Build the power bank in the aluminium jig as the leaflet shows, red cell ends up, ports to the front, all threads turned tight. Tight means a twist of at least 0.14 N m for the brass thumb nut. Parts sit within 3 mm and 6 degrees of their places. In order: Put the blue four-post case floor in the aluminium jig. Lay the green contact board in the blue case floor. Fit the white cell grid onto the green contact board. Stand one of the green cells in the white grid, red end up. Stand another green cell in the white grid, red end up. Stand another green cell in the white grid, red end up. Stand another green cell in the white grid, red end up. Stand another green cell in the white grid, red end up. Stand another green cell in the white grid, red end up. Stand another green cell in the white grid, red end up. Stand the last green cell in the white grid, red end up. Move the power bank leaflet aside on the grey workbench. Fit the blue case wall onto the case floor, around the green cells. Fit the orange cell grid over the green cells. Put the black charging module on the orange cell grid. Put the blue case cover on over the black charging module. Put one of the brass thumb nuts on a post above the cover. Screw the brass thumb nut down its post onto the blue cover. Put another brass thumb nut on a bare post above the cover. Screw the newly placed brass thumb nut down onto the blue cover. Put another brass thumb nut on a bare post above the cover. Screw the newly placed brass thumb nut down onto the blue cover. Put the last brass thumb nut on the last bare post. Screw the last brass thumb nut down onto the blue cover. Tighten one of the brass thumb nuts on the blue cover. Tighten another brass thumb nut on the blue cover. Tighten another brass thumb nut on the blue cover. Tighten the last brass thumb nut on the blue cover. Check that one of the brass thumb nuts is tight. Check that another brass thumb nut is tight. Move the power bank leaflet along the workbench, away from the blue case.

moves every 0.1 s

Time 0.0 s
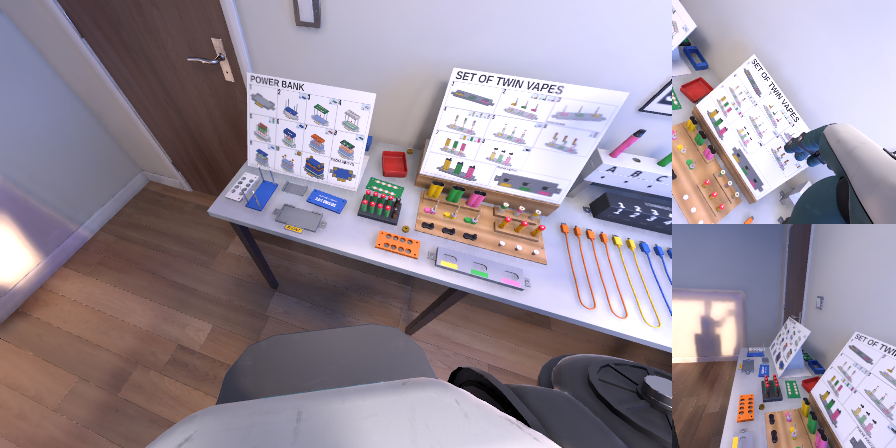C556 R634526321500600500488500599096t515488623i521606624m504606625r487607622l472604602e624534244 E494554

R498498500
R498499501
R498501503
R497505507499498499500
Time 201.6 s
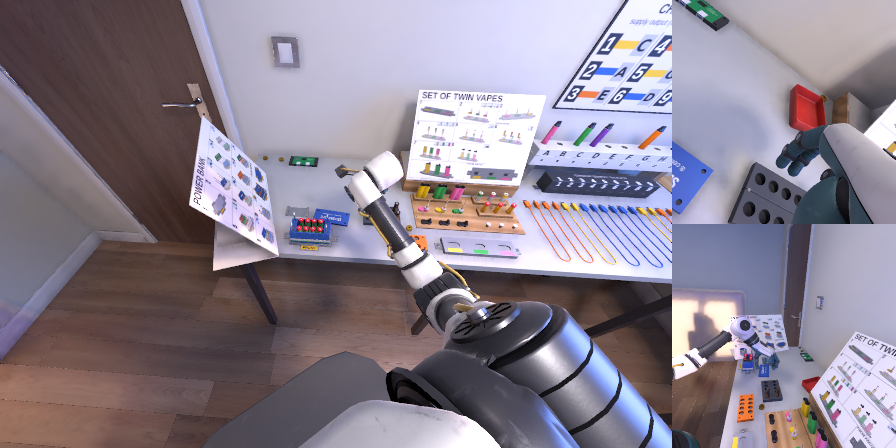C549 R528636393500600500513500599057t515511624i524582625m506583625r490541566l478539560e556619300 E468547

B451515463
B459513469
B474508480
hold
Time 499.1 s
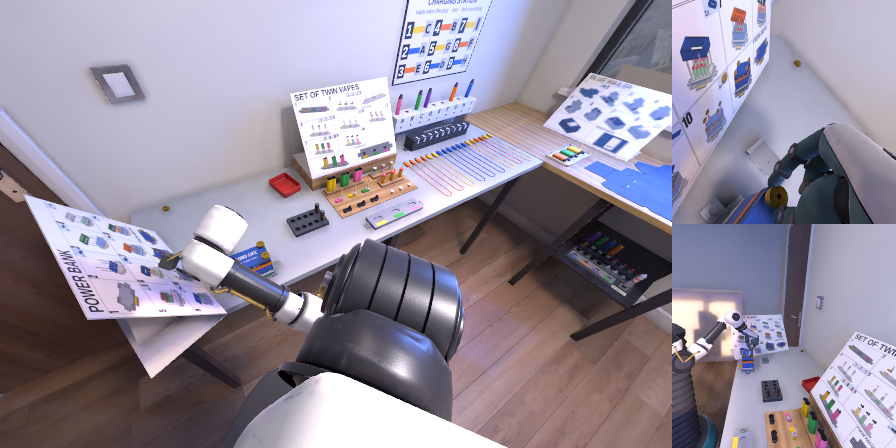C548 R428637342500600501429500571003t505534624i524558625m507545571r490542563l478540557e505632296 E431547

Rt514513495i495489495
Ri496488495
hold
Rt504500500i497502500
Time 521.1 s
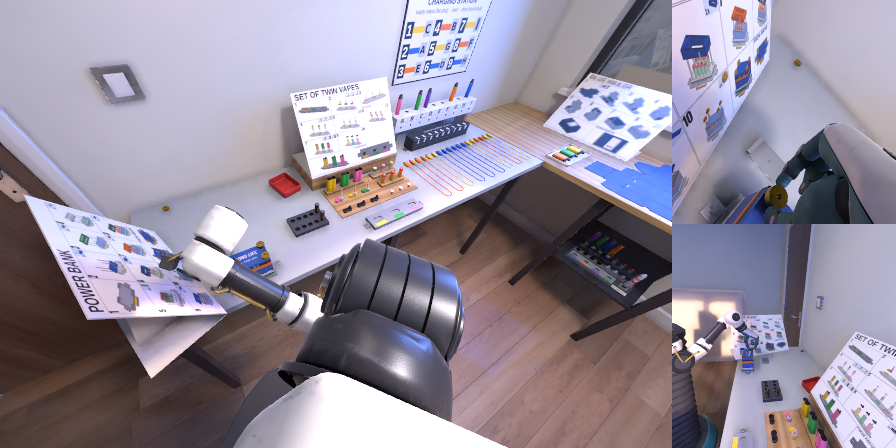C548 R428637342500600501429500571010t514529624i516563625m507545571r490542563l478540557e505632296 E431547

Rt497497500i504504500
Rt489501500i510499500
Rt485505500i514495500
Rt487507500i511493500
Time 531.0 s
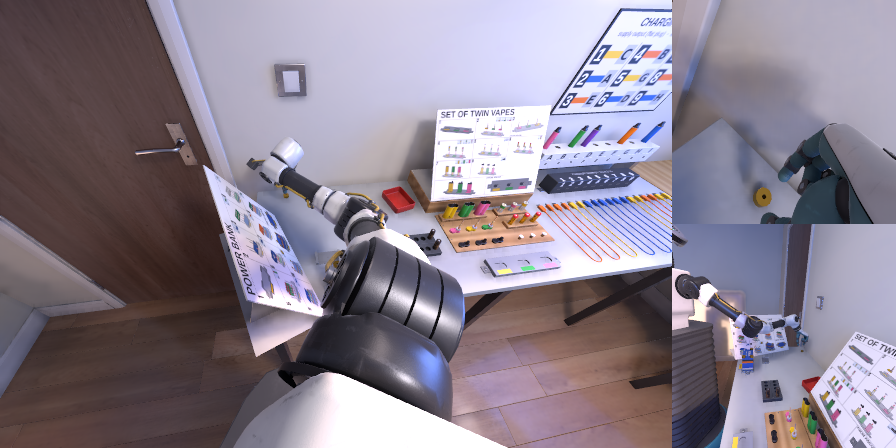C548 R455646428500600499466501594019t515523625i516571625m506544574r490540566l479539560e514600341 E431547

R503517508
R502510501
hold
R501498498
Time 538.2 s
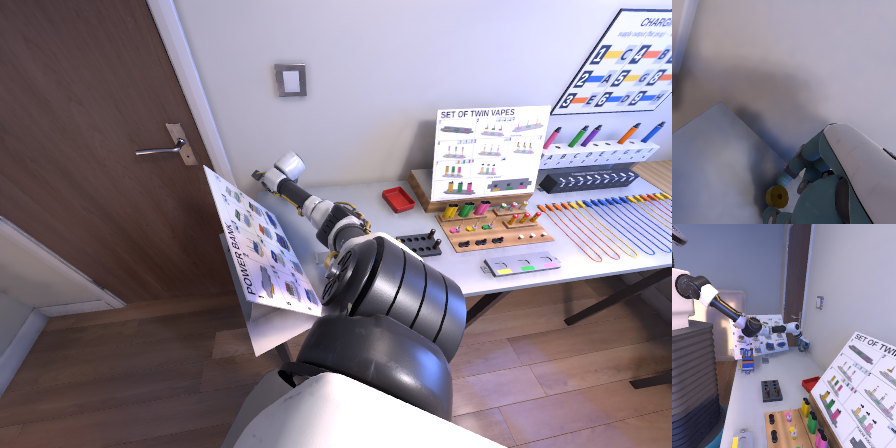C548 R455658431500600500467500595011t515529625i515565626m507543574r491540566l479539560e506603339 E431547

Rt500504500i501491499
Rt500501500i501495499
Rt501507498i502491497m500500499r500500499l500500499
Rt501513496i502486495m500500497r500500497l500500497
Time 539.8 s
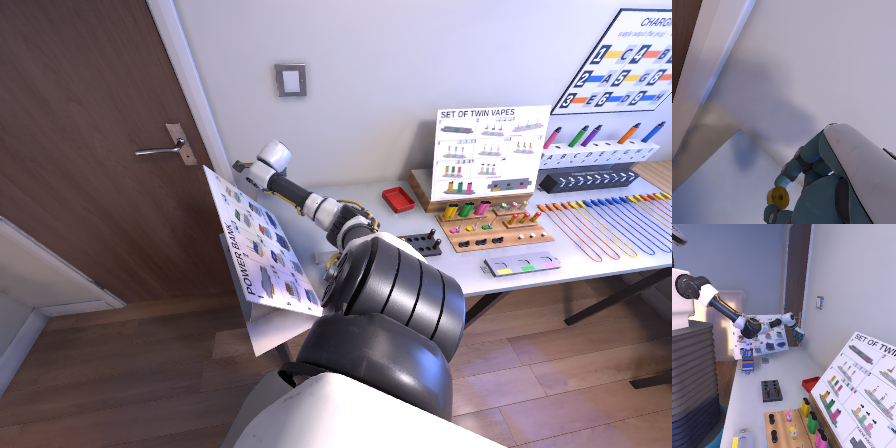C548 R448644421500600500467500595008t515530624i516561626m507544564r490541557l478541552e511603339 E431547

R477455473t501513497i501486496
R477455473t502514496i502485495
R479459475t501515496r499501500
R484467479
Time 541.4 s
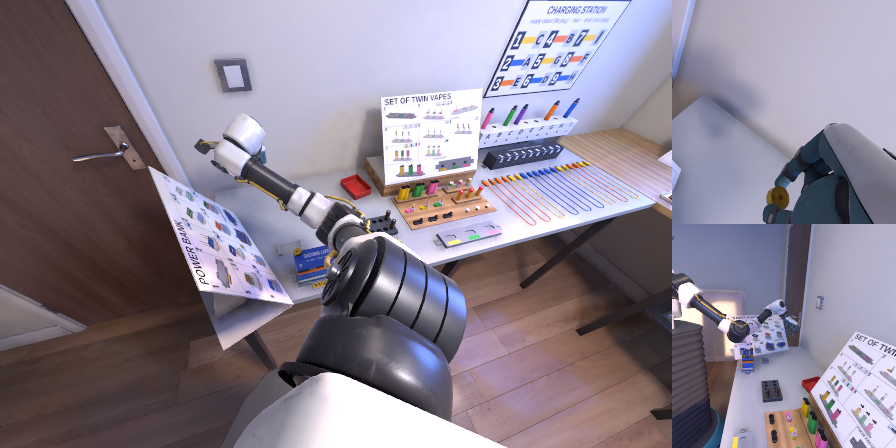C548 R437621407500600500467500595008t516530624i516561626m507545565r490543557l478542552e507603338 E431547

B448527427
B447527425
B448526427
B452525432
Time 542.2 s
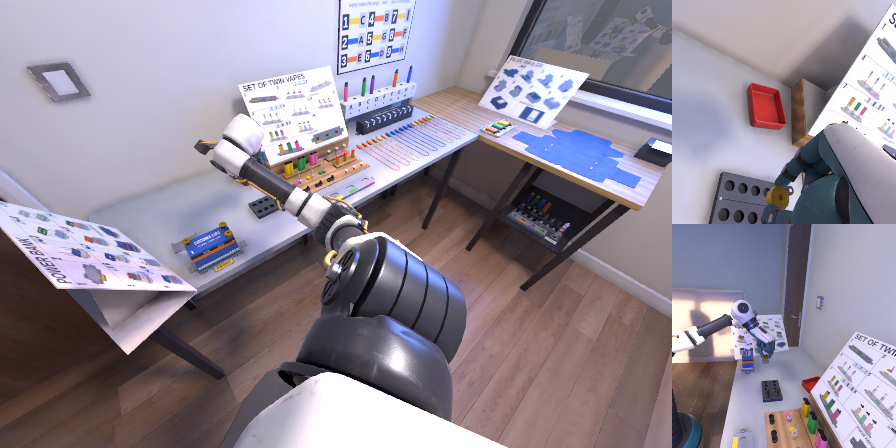C548 R435621408500600500467499595008t516530624i516561626m507545565r490543557l478542552e501603341 E431547

hold
hold
hold
hold
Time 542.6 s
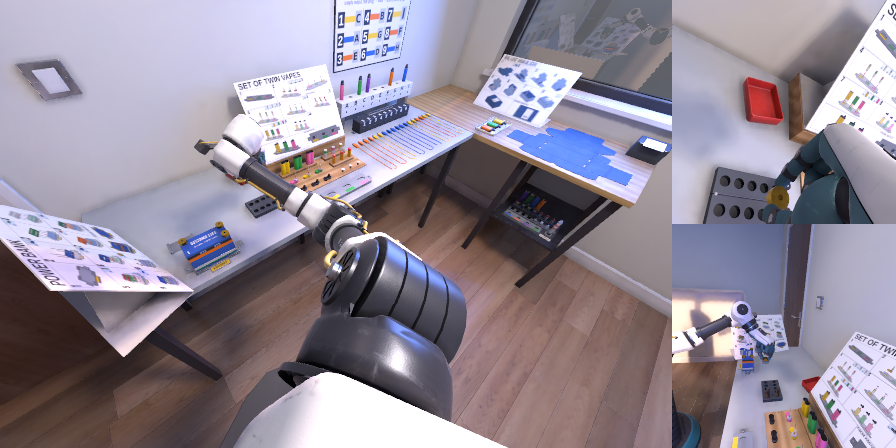C548 R436622408500600500468500595008t516530624i516561626m507545565r490543557l478542552e505603338 E431547

hold
hold
hold
hold
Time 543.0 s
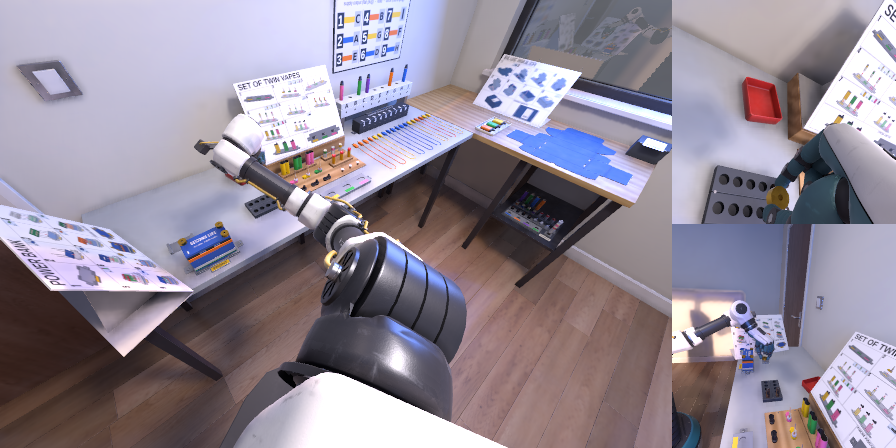C548 R436621408500600500468500595008t516530624i516561626m507545565r490543557l478542552e504603339 E431547

R492498485
R485498470500499500500
R479498457500498500500t500508498i501491497l501499501
R475498451501497500500t500507499i501492498
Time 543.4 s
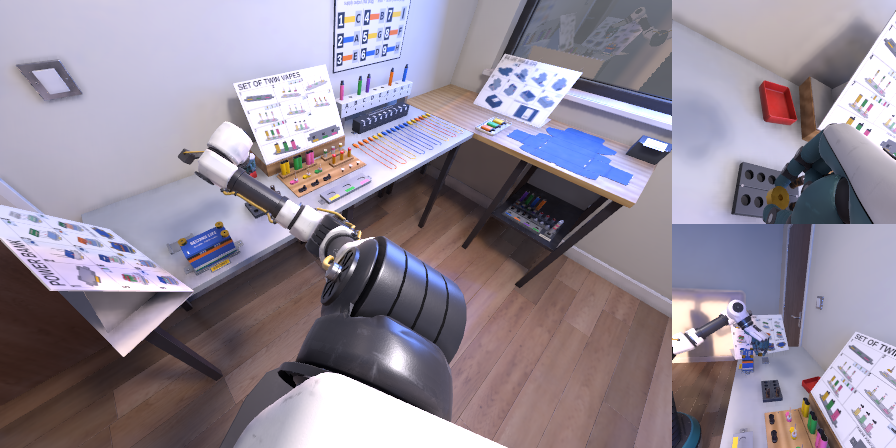C548 R430621395500600500466500594008t516530624i516561626m507545565r490543557l478541552e501608334 E431547

R473498449t500508498l501500500
R474498449500498499500t500510497i501490497m500500499
R474499449500498499500t500511497i501489497r500500499l500501499
R474499449500497499500t500509498i501490497m500500498
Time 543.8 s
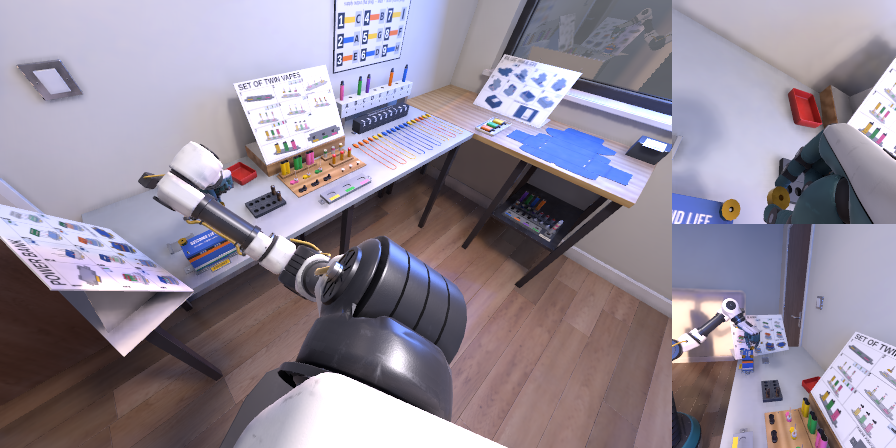C548 R419621375501600501463499593008t515530624i515561626m507545564r490543557l478542552e487617320 E431547

R474498449t501508498i501492497l500500499
R474500449500498500500t501507499i501492498
R476510453500498500500t501507498i501493498m500500501l501500500
R479521458500497500500r500500501
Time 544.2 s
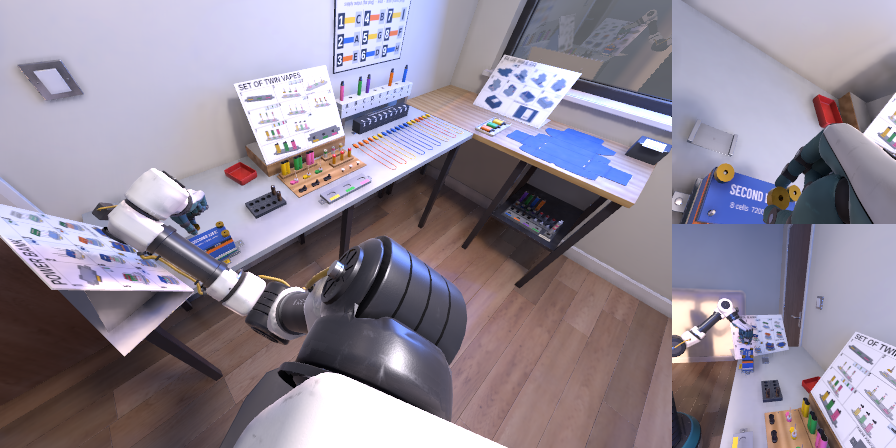C548 R408624355501600502460499592008t515530624i515561626m507545563r490543557l478542551e474621300 E431547

R487528473l501500501
R494528487m500500501l500499501
R499518496
hold
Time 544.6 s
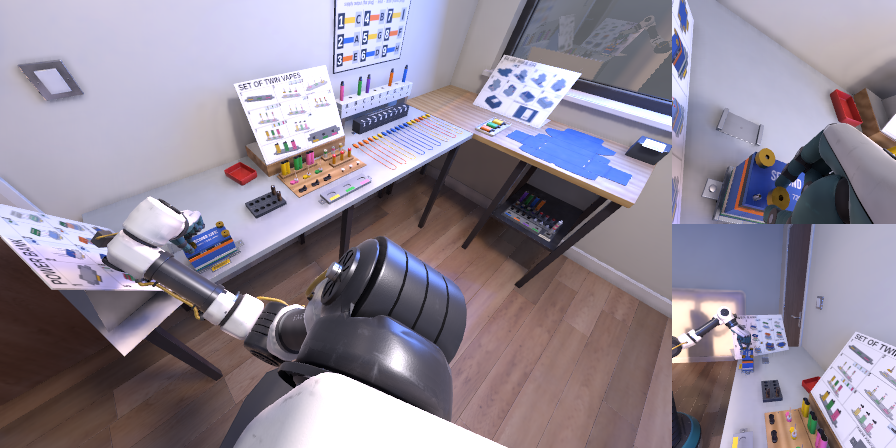C548 R406634350501600502459499591008t515530624i515561626m507545564r490543558l478541552e475625290 E431547

hold
R500498498
hold
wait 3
R501498499
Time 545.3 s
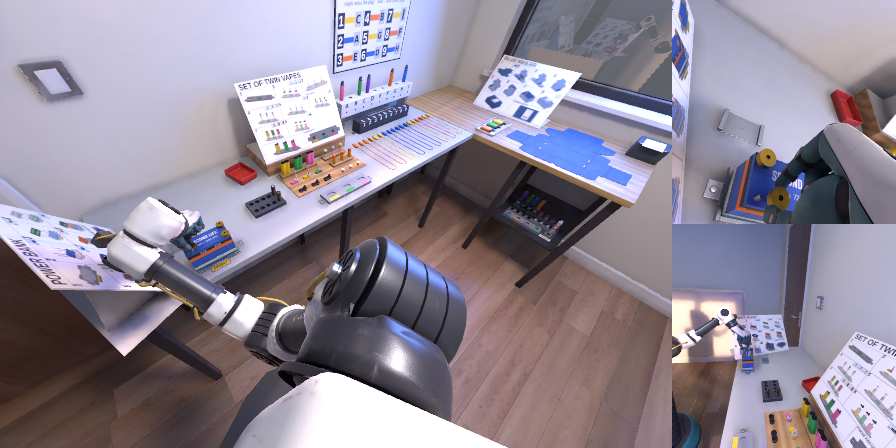C548 R405634350501600501459499591008t515530624i515561626m507545564r490543558l478541552e475625290 E431547

hold
R501498499
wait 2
R500499498
R498499497501500500500
R496499496
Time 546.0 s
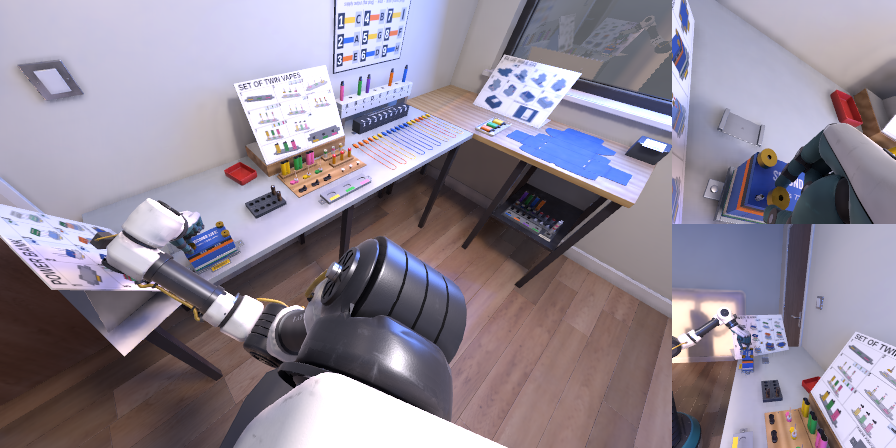C548 R405634350501600502459498591008t515530624i515561626m507545564r490543558l478541552e475625290 E431547

R495498495501500500500
R495498496501500500500
R495499496501500500500
R496499496501500500500
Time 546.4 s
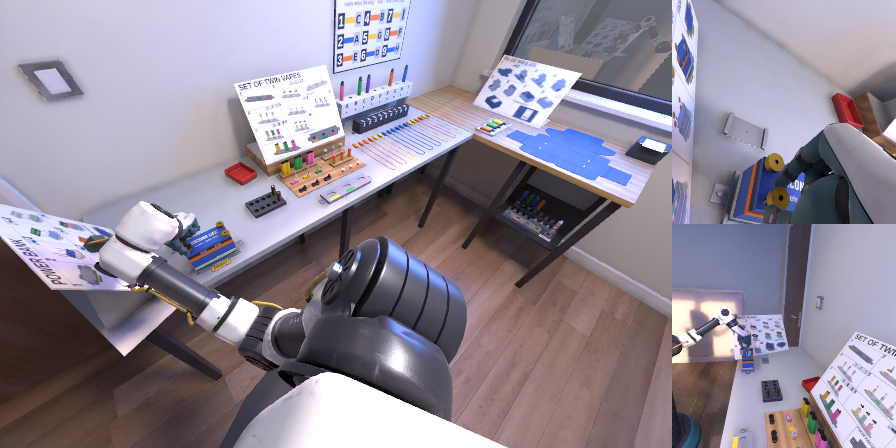C548 R403634348501600503459498591008t515530624i515561626m507545564r490543558l478541552e473624288 E431547

hold
R501499498
R501501499
R501502499
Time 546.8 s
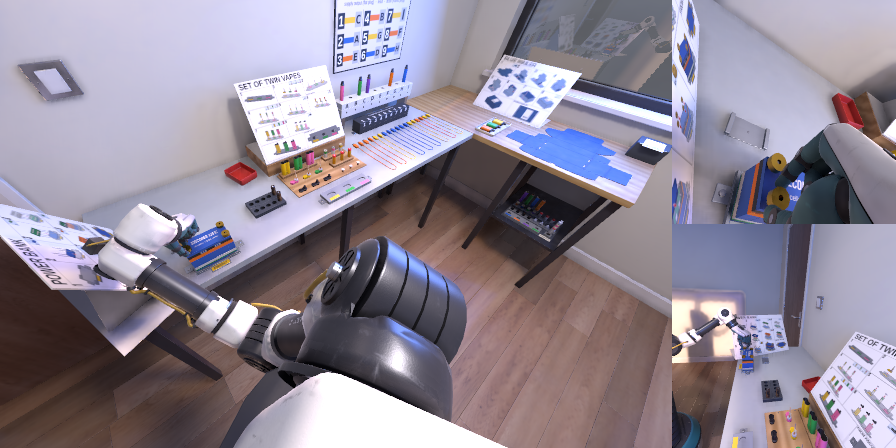C548 R403635348501600504459497591008t515530624i515561626m507545564r490543558l478541552e473624287 E431547

R501502499
R501502499
R500502499
R500501499
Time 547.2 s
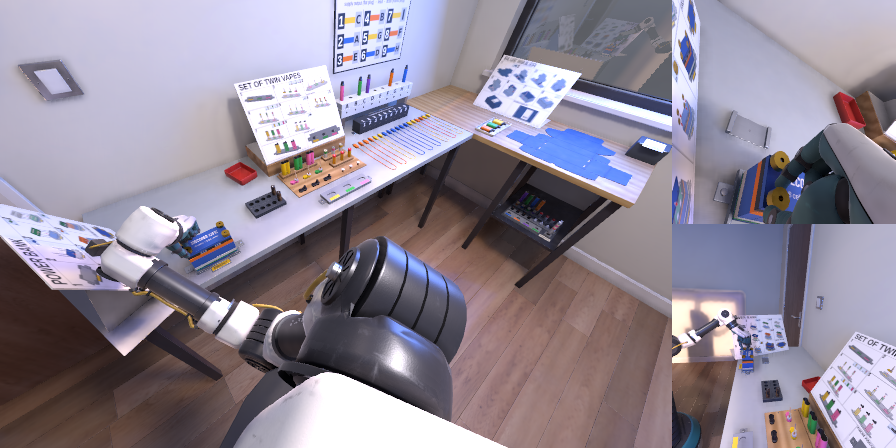C548 R403636348501600503459497591009t516529624i515561626m507545564r490543558l478541552e473625287 E431547

R501498499t501510498i501492498
Ri501491498
Rm500500499r500500499l500501499
hold
Rt501510497
hold
Rt500509498i501493498r500501499
Rt500504499i500497499
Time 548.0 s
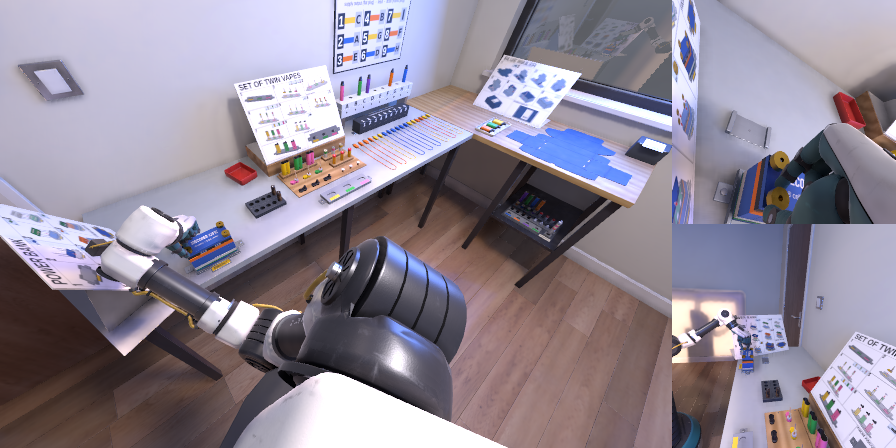C548 R403636348501600504459497591009t516529624i515561626m507545563r490543556l478542551e473625287 E431547

Rt500499500i500501500r500499500
Rt500497500i500503500r500499501
Rt500495500i499505500
Rt499494500i499508499m500500502r500499504l501498502
Rt500497500i500505499m500497504r500499504l500499502
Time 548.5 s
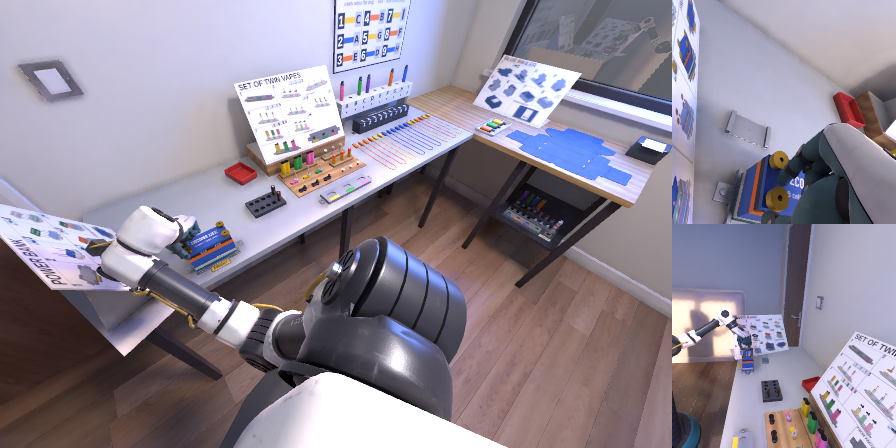C548 R403636348501600503459497591018t515524624i515567626m507544564r490541559l478541552e473625287 E431547

Rt499501500m499499507l501498505
Rm499500506r500500502
R501498499i500499500m499501506r500500502
R502498498t500501500m500501503r500500502l500500502
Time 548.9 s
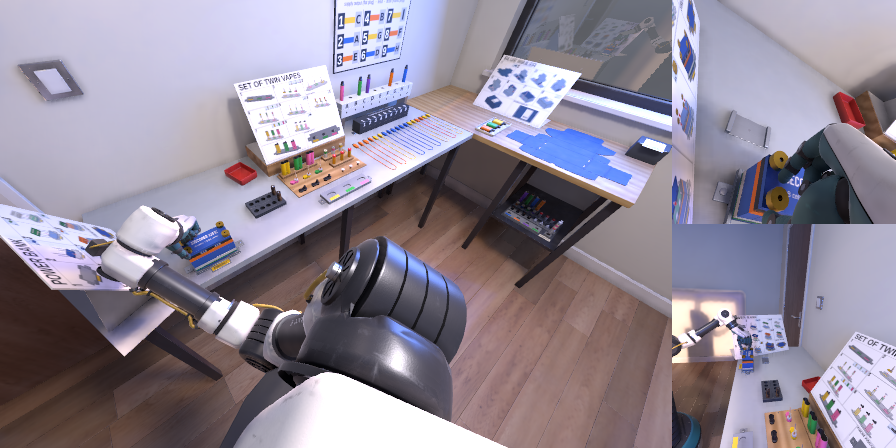C548 R403636348501600504459497591016t515525624i515569625m506543571r490541562l479539556e473625287 E431547

Rm500500502r500500502l500500502
Rm500500502r500500502
R501498499r500500502l500500502
Rr500500502
hold
Rt500505500i500495500r500499501
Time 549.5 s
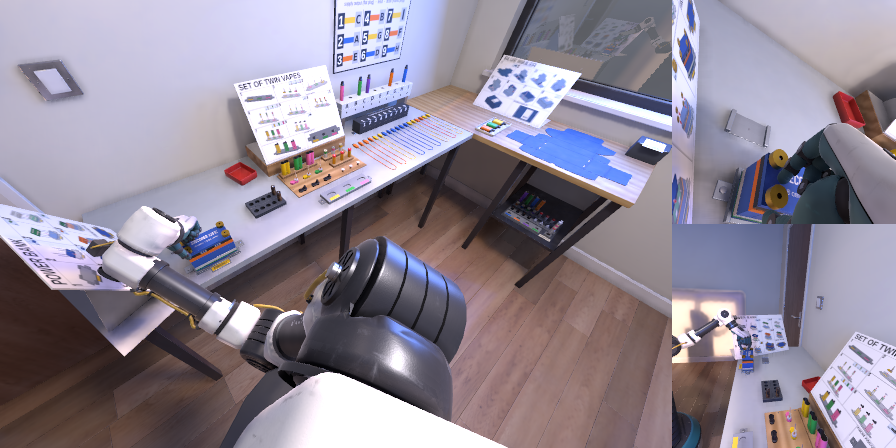C548 R403636348501600503459497591015t515526624i515568625m506543574r490541565l478539560e474625287 E431547

Rl501500500
Rt500505500i500495500
Rt500500499i500495500
Rt500501500i500499500
Rt501506498i501495498m500500499
Rt501513497i502490497m500500497r500500497l500500497
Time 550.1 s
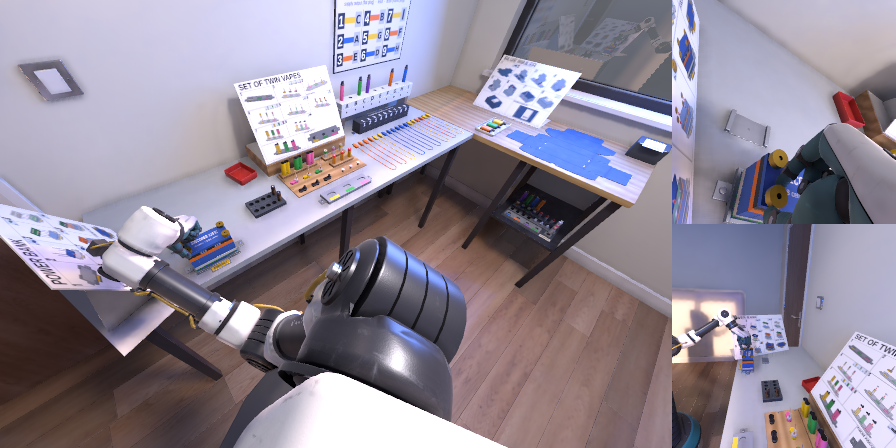C548 R403636348501600504459497591010t515528624i515563626m506543574r490540566l479539560e474625287 E431547

Rt501516495i502486495
Rt501515496m500500497r500500497l501500497
Rm500500497r500500497l501501498
Ri502487496m500500497r500500497l501501498
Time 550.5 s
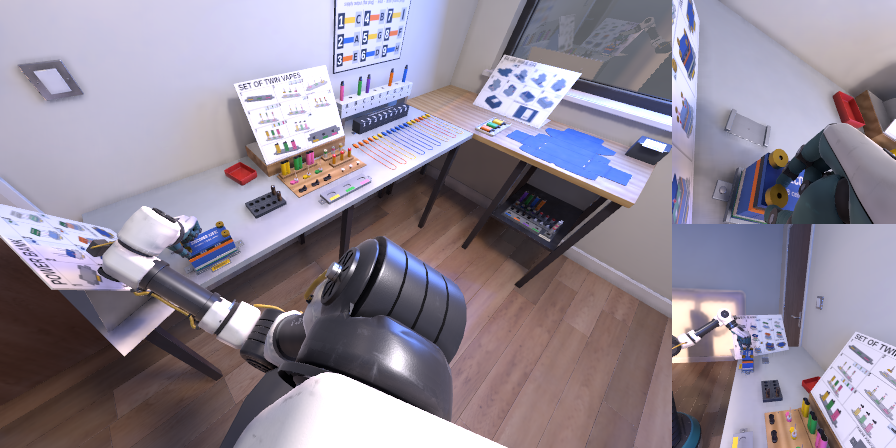C548 R403636348501600503459497591008t515530624i515562625m506544570r490540562l479540556e474625287 E431547

Rm500500497r500500497l500500498
Rt502513497i502489497m500500497r500500497l500500498
Rt501508498i501493498m500500497l500500498
Rt501506499i501495499m500500497r500501498l500501498
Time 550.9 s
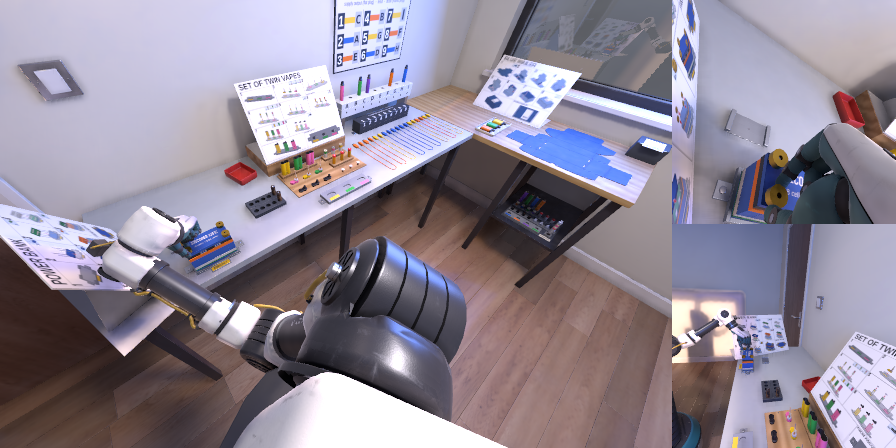C548 R403636348501600503459497591008t515530624i516563625m506544566r490540559l479540553e474625287 E431547

Rm500501498
Rr499502499
Rt501507498
hold
Ri500493498
Rt501508498
Ri501493498m500500499
Rr500501499l500501499
Rt501509498i501492498
Rm500500499
hold
Rt501515496i502485496m500500501
Rt501503499i501497499m500500502r500500501l500500501
Rt500495500i500505500m500500503r500499502l500499502
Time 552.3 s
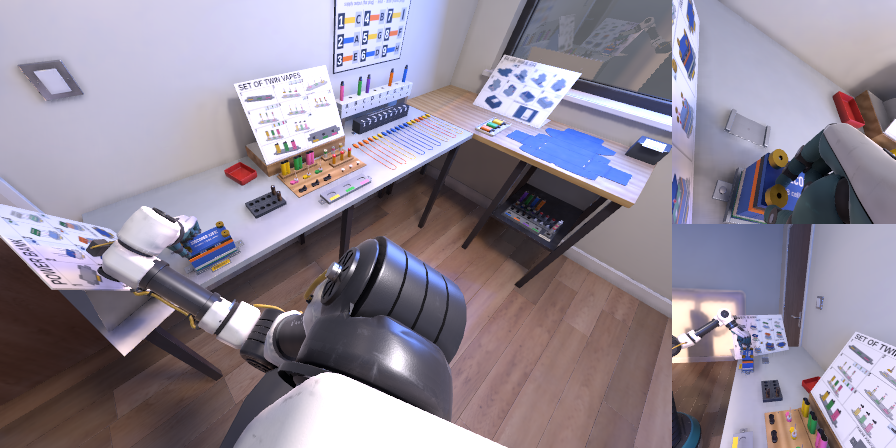C548 R403636348501600504459497591008t515530624i515562626m507544564r490543557l478542551e474625287 E431547

Rt497495500i503505500m500500503r500499503
Rt492498500i508502500m500500503l501499502
Rt487503500i512497500r500500502l501500502
Rt487507500i512493500m500500502r500500502
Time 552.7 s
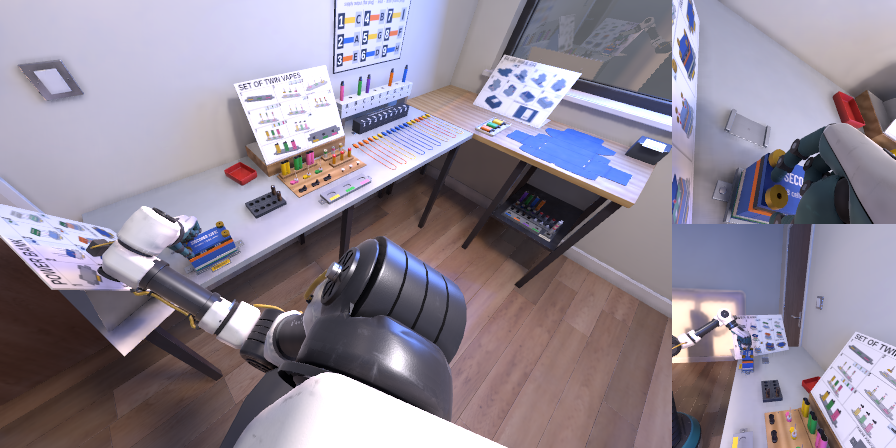C548 R403636348501600504459497591012t505528625i526565626m507544568r490542560l479541554e474625287 E431547

Rt493508500i507493500
Rt502511499i499490498l500500501
Rt510514498i493486496m500500501r500500501
Rt512514498i493485495
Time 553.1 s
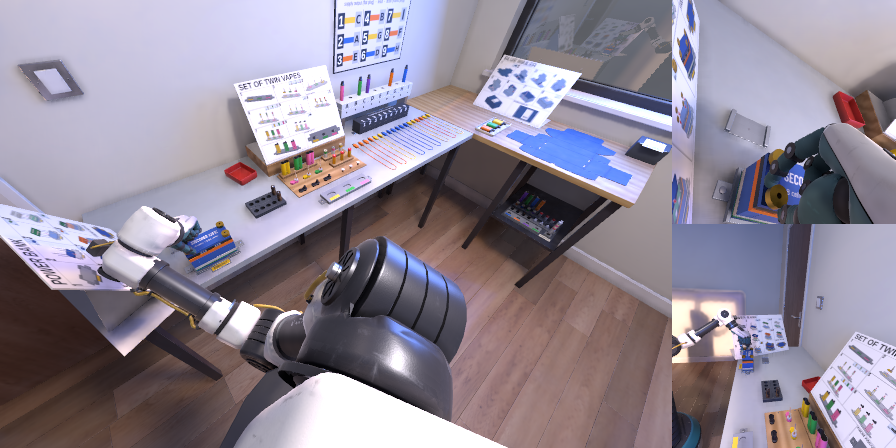C548 R403636348501600503459497591000t502537624i527556625m506544569r490542562l478541556e474625287 E431547

Rt513508499i495490496m500500501
Ri495491496r500500501
Rt513509498i494491496
Rt512510497i493490495l500500501
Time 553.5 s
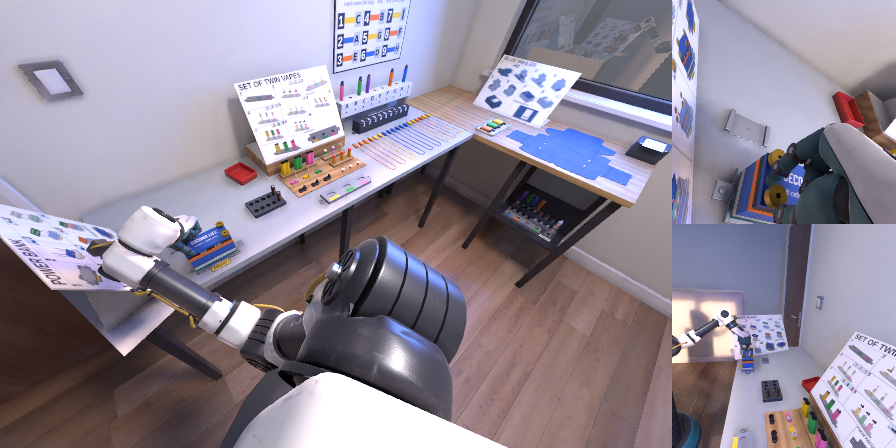C548 R403636348501600504459497591002t507534625i525558626m506544570r490542562l478541556e474625287 E431547

Rt512511496
Rt512513495i495488495m500500501
Ri497487495
Rt510515495i498486495l501500500
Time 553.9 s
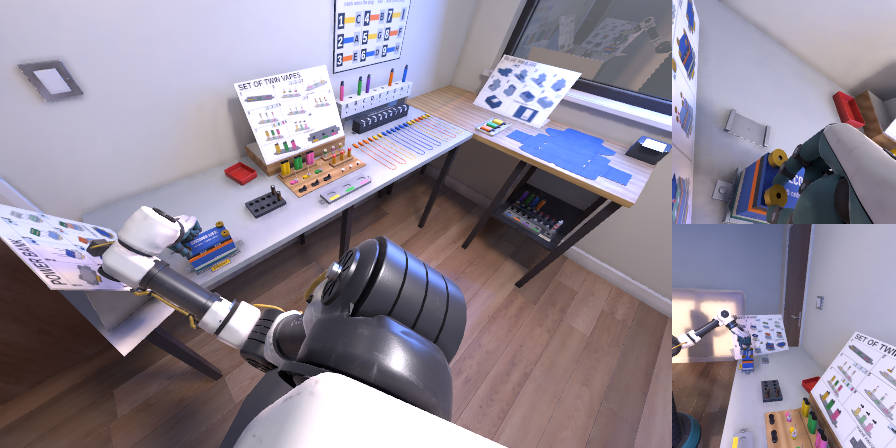C548 R403636348501600503459497591006t513531625i518561625m506544571r490542563l478541557e474625287 E431547

Ri499486495
Rt503497500i498503500
Rt501494500i498506500
Rt499495500
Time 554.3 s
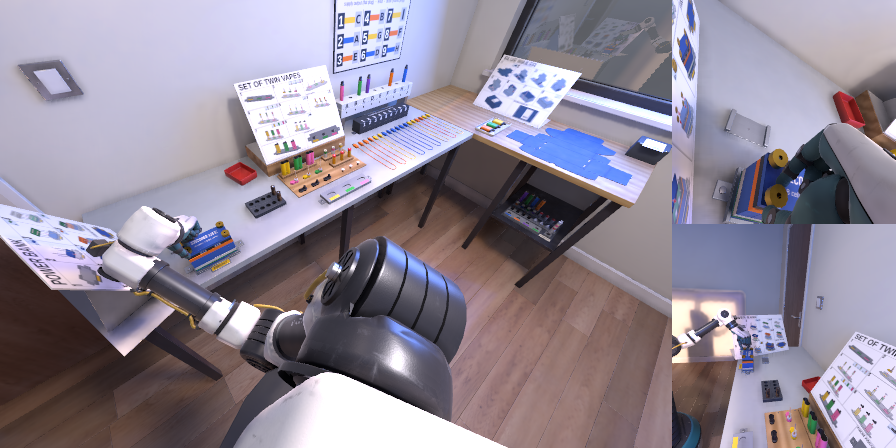C548 R403636348501600503459497591010t516529625i515563625m507544571r490542563l479541556e474625287 E431547

Rt494497500i505503500
Rt487502500i511499500
Rt485506500i514495500
Rt489508500i510493500
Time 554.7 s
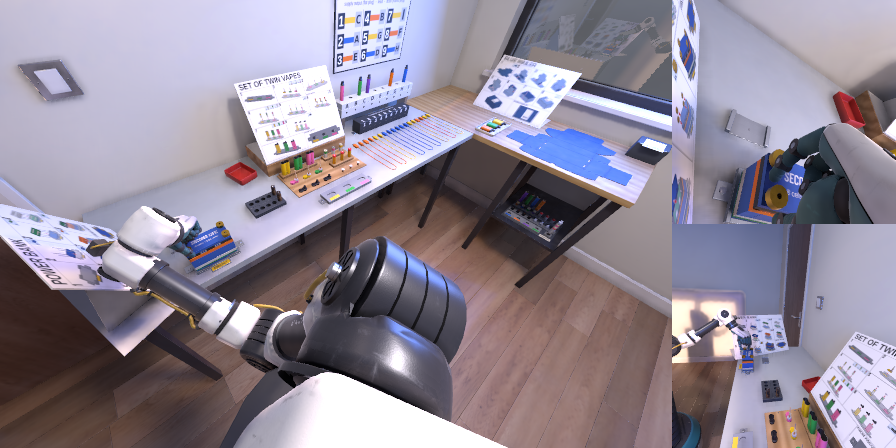C548 R403636348501600503459497591010t502529625i527563626m506544571r490542563l479541556e474625287 E431547

Rt498510499i503491499
Rt507513499i496487497
Rt512515497i493485495
Rt512508499i494490497
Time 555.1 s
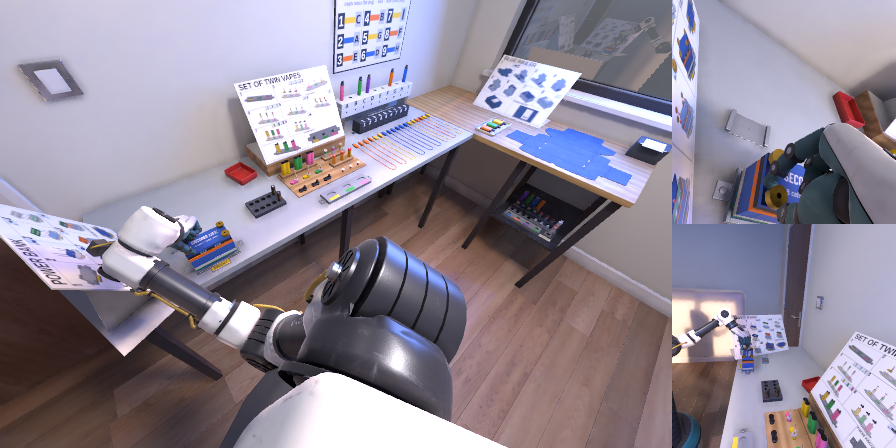C548 R403636348501600503459497591000t503537624i528556625m506544571r490542563l479541556e474625287 E431547

Rt512508499
Rt512508498i494491496
Rt512509497
Rt512511496i494489495
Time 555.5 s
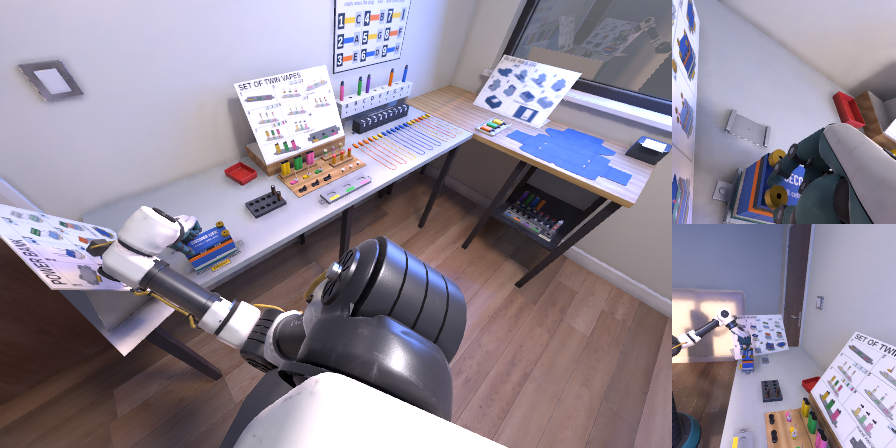C548 R403636348501600504459497591003t506534625i524558626m506544571r490542563l479541556e474625287 E431547

Rt513512496
Rt512513495i495488494
Rt511515495i497487495
Rt510516495
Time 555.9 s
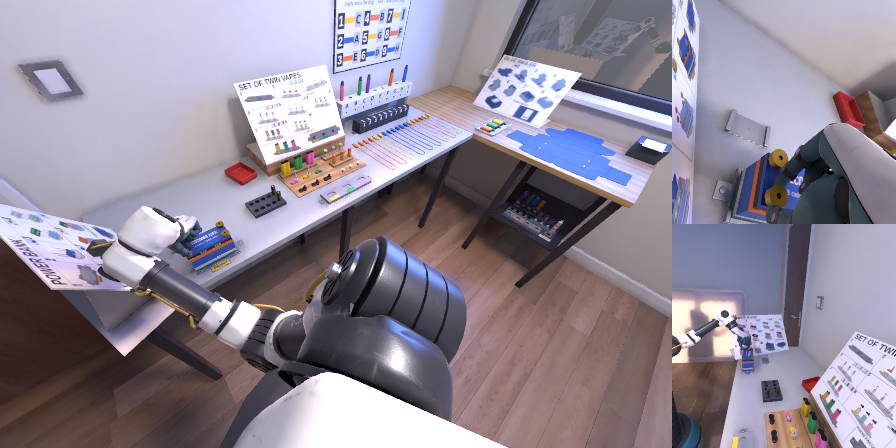C548 R403636348501600503459497591007t514531625i516561625m506544571r490542563l479541556e474625287 E431547

Rt503499500i498502500
Rt502496500i499505500
Rt501495500i499506500
Rt497496500i503504500
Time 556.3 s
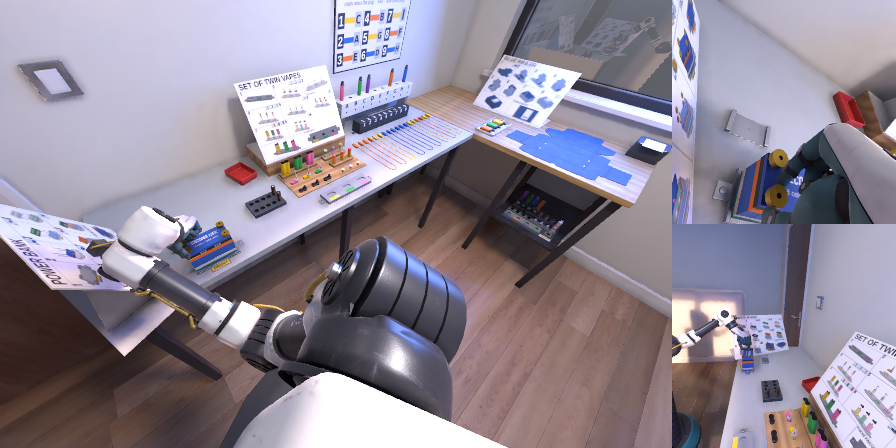C548 R403636348501600504459497591014t516527625i515566625m507545571r490542563l479541556e474625287 E431547

Rt490499500i509500500
Rt485504500i513496500
Rt486507500i512493500
Rt494509499i506492499
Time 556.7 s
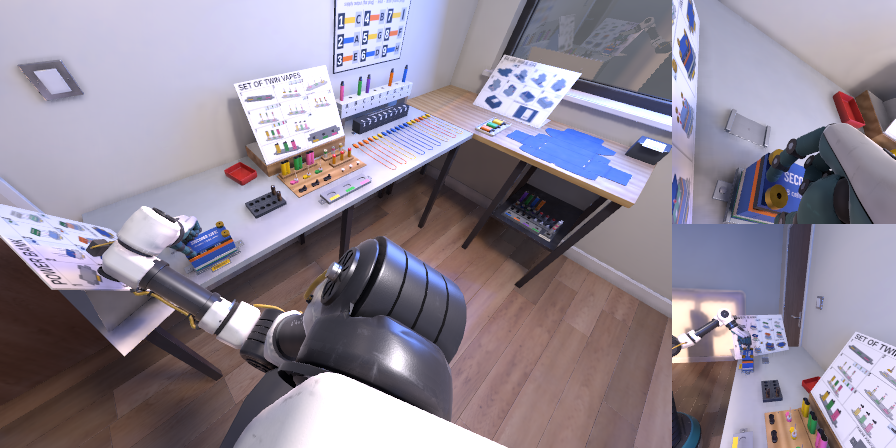C548 R403636348501600503459497591008t500530625i529562626m506544571r490542563l479541556e474625287 E431547

Rt504512499i498489498
Rt511515498i493486496
Rt513509499
hold
